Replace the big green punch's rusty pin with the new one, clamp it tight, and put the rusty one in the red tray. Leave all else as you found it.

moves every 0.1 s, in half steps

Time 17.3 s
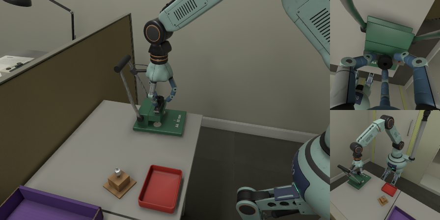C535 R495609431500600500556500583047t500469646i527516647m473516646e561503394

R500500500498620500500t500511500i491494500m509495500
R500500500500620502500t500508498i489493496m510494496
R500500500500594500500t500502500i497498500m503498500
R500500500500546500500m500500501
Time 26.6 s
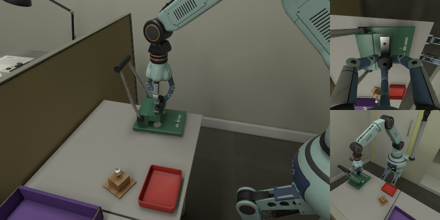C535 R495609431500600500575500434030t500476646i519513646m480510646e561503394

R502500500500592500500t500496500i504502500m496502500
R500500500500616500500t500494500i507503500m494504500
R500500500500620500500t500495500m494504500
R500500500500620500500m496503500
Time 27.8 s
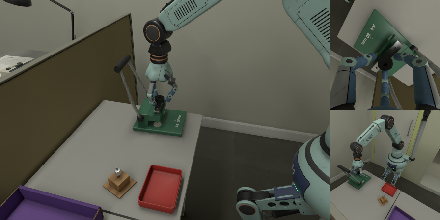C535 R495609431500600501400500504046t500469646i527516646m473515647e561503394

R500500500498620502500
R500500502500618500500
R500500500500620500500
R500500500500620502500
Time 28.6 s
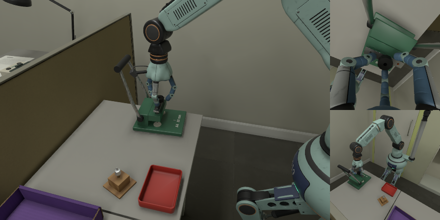C535 R495609431500600500536500593044t500470646i526515646m474514647e561503394

R500500500500612502500t500514495i482489493m519490492
R500500500500570500500t500504500i497498500m504498500
R500500500500526500500t500498502i504502502m496502502
Rt500509497i486493494m514492494
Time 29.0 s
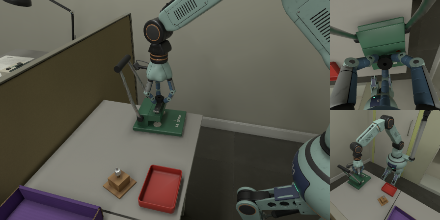C535 R495609431500600500579500561034t500475646i523512646m479512646e561503394

Rt500524487i469483480m530482479
R500500500500492500500t500527485i466481476m533481476
R500498500500452500500t500523489i470484481m529484481
R500498500500408498500t500523489m529484481
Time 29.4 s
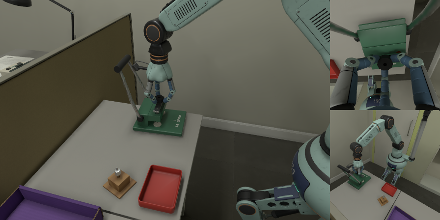C535 R495609431500600500569500572028t500478645i520511645m481510645e561503394

R500498500502388498500t500523488i469483480m530484480
R500498500500386500500t500526485i466481475m534482475
R500498500500386500500t500529483i463479471m537480470
R500498500500384500500t500530482i462478469m539479468
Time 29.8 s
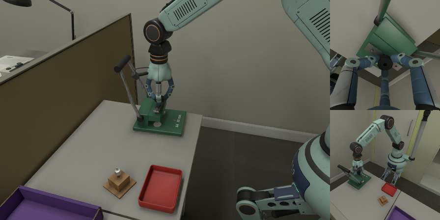C535 R495609431500600500504500600028t500478645i520511645m481510645e561503394

R500498500500384498500
R500498500500384498500
R500498500500386500500
R502498498500386500500
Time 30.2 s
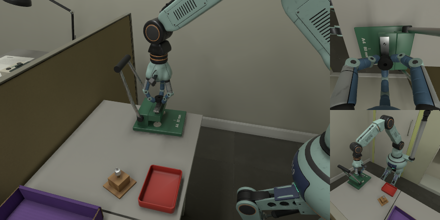C535 R495609431500600500427500568028t500479645i520511645m481510645e561503394

R502498498500384498500
R500498498500384498500
R500498498500384500500
R502498498500384500500
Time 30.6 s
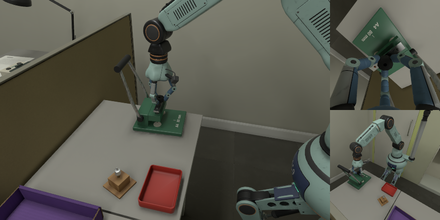C535 R495609431500600500402500479028t500479645i520511645m481510645e561503394

R502498498502384498500
R502498498502386498500
R502498498500386498500
R502498500500386500500m540481468
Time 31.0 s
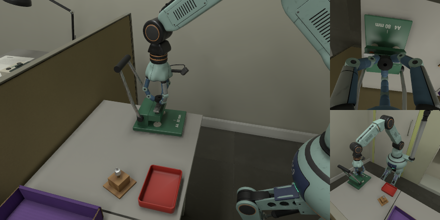C535 R495609431500600500452500412028t500479645i519511645m481510645e561503394

R502498500500384500500
R502498498500384498500
R504498499502384498500
R504498499500392500500
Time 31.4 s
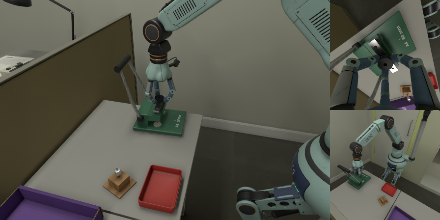C535 R495609431500600500536500407028t500479645i520511645m481511645e561503394

R502496500500434500500
R502494500500476500500
R502492500
R502492500
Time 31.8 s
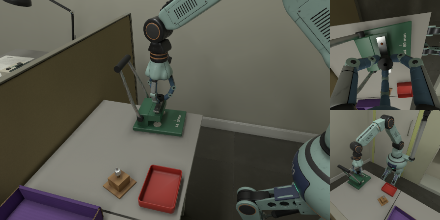C535 R495608431500600500562500421028t500479645i520510645m482511645e562502394

hold
hold
hold
R506490499500502498500
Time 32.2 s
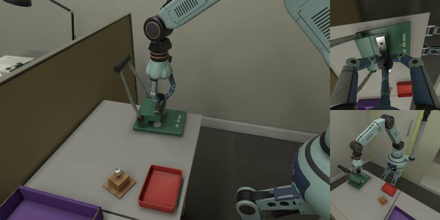C535 R496607431500600500561500421028t500479645i520510645m482511645e562502394

R516478497500506500500
R537480492500516500500
R555490489500524500500
R557508489500528500500i460480468
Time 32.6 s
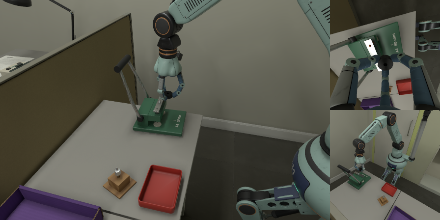C535 R504604429500600500551500414028t500479645i520510645m482511645e567496392

R551524490500528500500
R539544492500528498500
R526558496500524498500
R514572498500514500500
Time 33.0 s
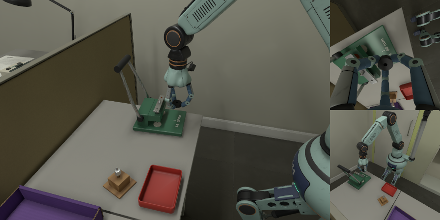C535 R512614428500600500534500406028t500479644i520511645m482511645e569495392

R504576499
R502566500
R500548500500500500500
R500530500
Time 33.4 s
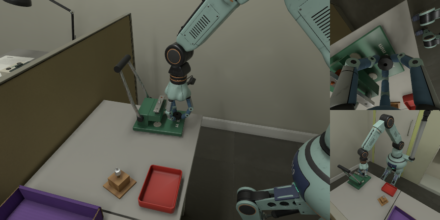C535 R512627428500600500533500405028t500479644i520511645m482511645e563501395

R500518500
R500510500
R500506500
hold
hold
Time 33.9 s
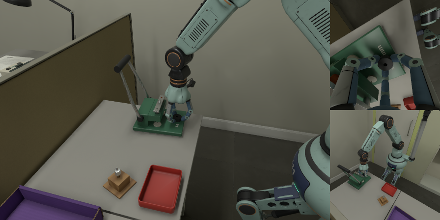C535 R512629428500600500533500405028t500479644i520511645m482511645e562503396

R500500500t500516493i477488488m523488487
Rt500501500i499500500m501500500
R500500500t500498500i501501500m499501500
R500496500t500496500i503502500m497502500
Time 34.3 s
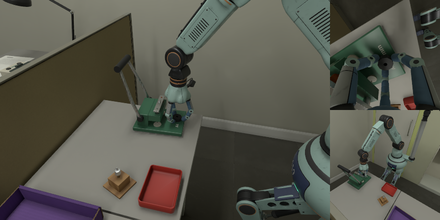C535 R512629428500600500533500405032t500477645i522512646m480512646e562503396

R500476500m497502500
R500452500500504500500t500498500m498501500
R500430500500518500500m497501500
R498422500500538500500t500497500i502501500m497501500
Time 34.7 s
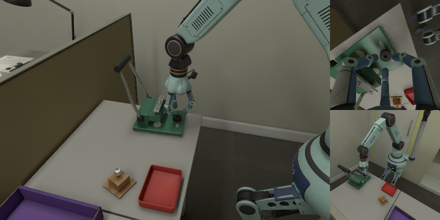C535 R512620427500600500527500404037t500474645i524513646m477514646e566498393

R492432501500570500500t500496501i502502501m497501501
R484448503500598500500i502502501m497501501
R476464504500610500500t500498501
R469474507500612500500i501501500
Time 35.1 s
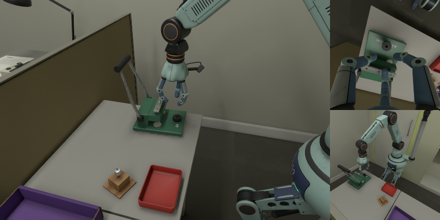C535 R508607428500600500454500411044t500470646i526515647m474515646e570494391

R465486508500612500500
R463492508500614502500t500499500
R459500507500614502500
R457502507500610502500
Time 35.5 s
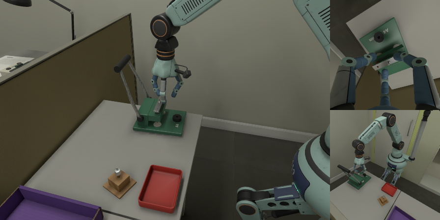C535 R500606430500600500403500475045t500469646i527516646m474515646e566498392

R459506507500594502500
R465506508500572502500
R481504505498540500500
R494500501498514500500
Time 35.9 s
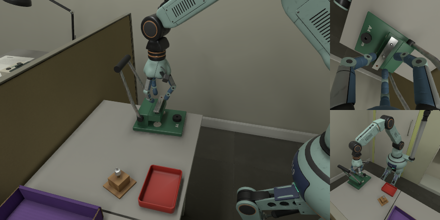C535 R494607431500600500402501519046t500469646i527516646m474515646e561503394

hold
R500500500
hold
R500510502
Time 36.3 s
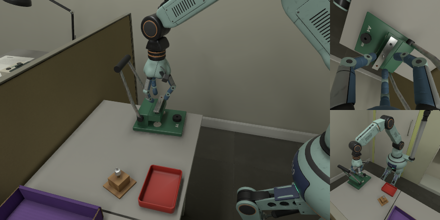C535 R494607431500600500402500519046t500469646i527516646m474515646e561503394

R500518502502500500500
R500524500
R500524500
R500522500
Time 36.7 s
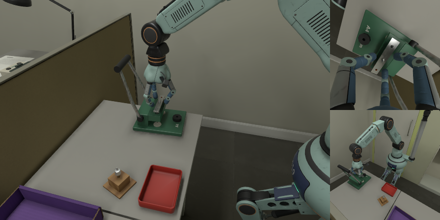C535 R494612431501600500402501519046t500469646i527516646m474515646e560505395

R500516500t500505500i495497500m505497500
R500510500t500511500i490494500m510494500
R500506500t500511500i490494500m510494500
R500504500t500501500i497498499m503499499
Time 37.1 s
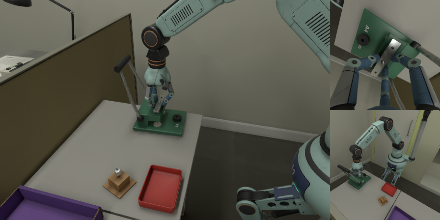C535 R494614431500600500402500519027t500478647i518511647m482511647e559506395

Rt500504498i495497497m506497497
Rt500506497i494496496m506495496
Rt500506498m506496497
Rt500506498m504496498
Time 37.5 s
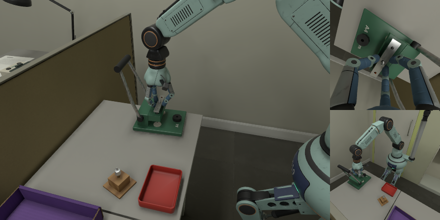C535 R494614431500600500402500519023t500478646i515510644m485510645e559506395

Ri498496499
Rm502496499
R500496500
R500492500
R500488500
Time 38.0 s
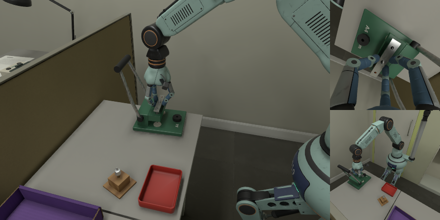C535 R494613431500600500402500519022t500478646i515510644m486510645e559506395

R500484500
R500480500t500507498i499495500m501495499
R500478500
R500480500t500506498i496497498m504496498
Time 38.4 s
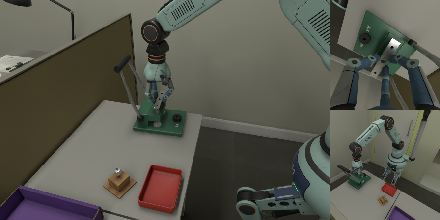C535 R494609431500600501402500519022t500478647i515510645m485510645e560504394

R500484500
R500490500
Ri499496498
hold
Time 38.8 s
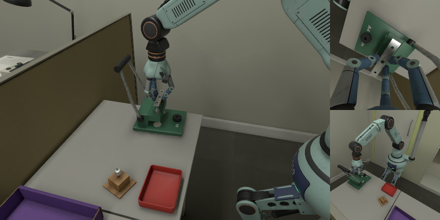C535 R494607431500600500402500519021t500478647i513510644m487510645e561503394

hold
R500500490500540502500i498497499
R501500480500580502500
R500498478500596502500
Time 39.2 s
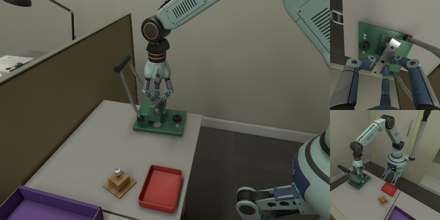C535 R494607429500600501416499554021t500478647i513510644m487510644e561502393

R499498480498598500500
R499500482498600500500
R501502482500600500500
R501506482500600502500
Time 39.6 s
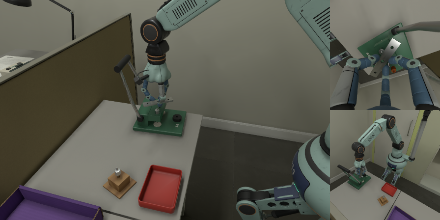C535 R494607424500600500475500597021t500478647i513510644m487510644e561501391

R499510484500596502500
R500520490500568500500
R501526496500538500500
R500522500500518500500
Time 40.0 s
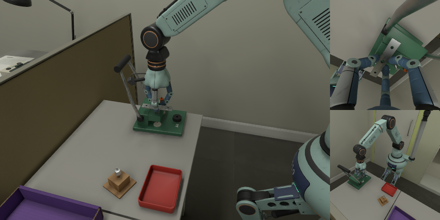C535 R494612423500600501518499598021t500478647i513510644m487510644e560502391

R500514500
R500508500
R500506500
hold
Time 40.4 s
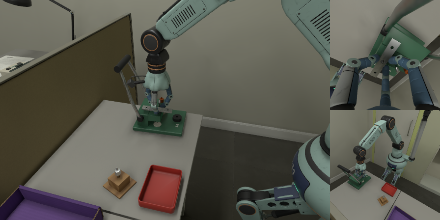C535 R494614423500600501519499598021t500478647i513510644m487510644e559503391

hold
hold
Rt500503499i499498500m501498500
Rt500501500i499500500m501500500
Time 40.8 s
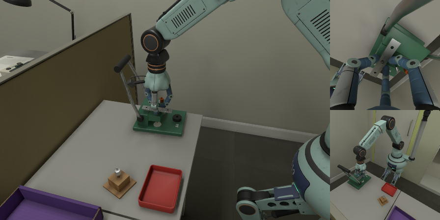C535 R494614423500600500519499598021t500478647i513510644m487510645e559503391

R500498500t500498500i502501500m498501500
R500496500t500496500i504502500m496502500
R500482500t500492500i509504501m490504501
R500466502500498500500i509504501m490504501
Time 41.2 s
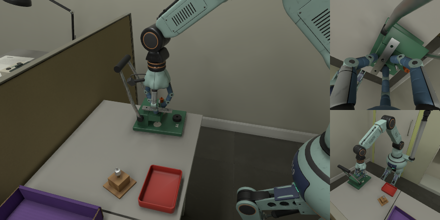C535 R494612423500600500519499598030t500473647i517512645m483512645e560503391

R502462512500484500500t500497499i508503501m492503501
R504470524500464500500t500500499i505501501m495501501
R506482538500436500500t500501500
R510494549500414500500
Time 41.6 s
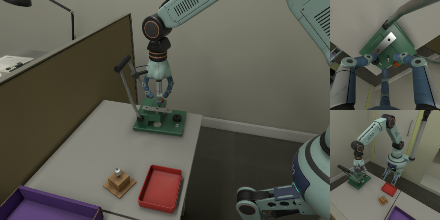C535 R495606429500600500484499599043t500470646i525515646m475515646e562501392

R513502555500402498500
R511506553500404498500
R509506545500424498500
R508504535500448500500
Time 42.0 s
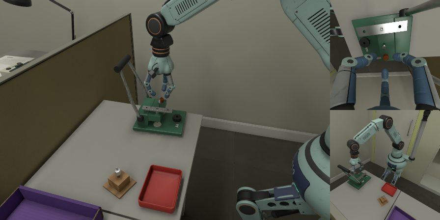C535 R497606438500600500433500574043t500470647i525515646m475515646e562503397

R503502518502474500500
R501500506502492500500
hold
hold
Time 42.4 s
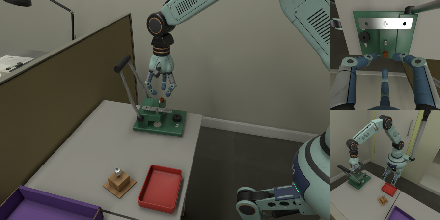C535 R498606441500600500425500566043t500470647i525515646m475515646e562504398

R500510498
R500520498
R500528500
R498530500t500505500i497498500m504498500
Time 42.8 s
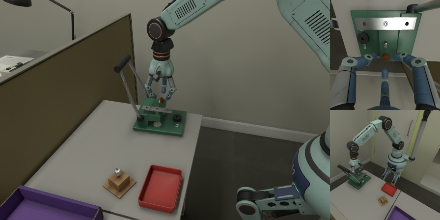C535 R498611441500600501425500566043t500470647i525515646m475515646e561505399

R500528500
R500522500t500505500i497498500m504498500
R500516500t500505500i497498500m504498500
R500510500t500505500i497498500m504498500
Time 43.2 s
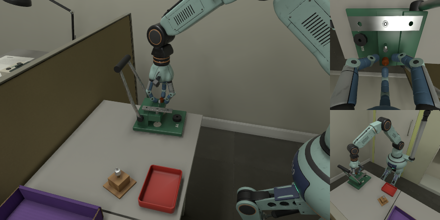C535 R497615441500600501425500566033t500476647i522512646m479512647e560507400

Rt500505500i497498500m504497500
Rt500505500i497498500m504497500
Rt500505500i497498500m504497500
Rt500505500i496498501m500500499
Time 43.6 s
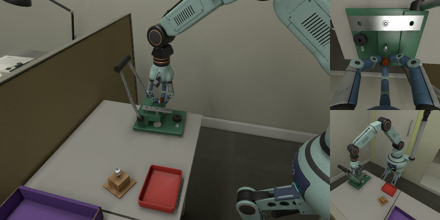C535 R498616441500600501425500566024t500482647i518510646m482510647e560507400

Rt500500499m500500499
Rt500499499i496498500m499501500
Ri495497499
Ri495497499
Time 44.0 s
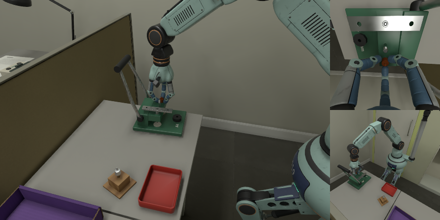C535 R497616441500600501425500566020t500482646i513508647m482510647e560507400

Ri496498500
Rt500504499i495498498m505497498
Rt500510496i488493493m513492494
Rt500515493i482489487m519489489
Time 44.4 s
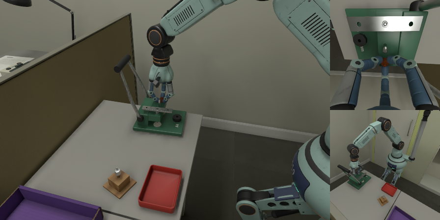C535 R497616441500600501425500566012t500486645i511507646m487508645e560507400

R502500500i481489487
R502496500i482490488
R502490500
R502480500
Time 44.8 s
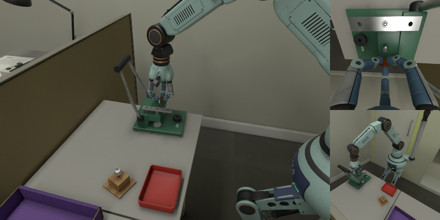C535 R497615441500600501425500566011t500487645i511506646m487508645e560507399

R502470500
R502460500
R500454500
R500446500t500509495i485492491m512493493
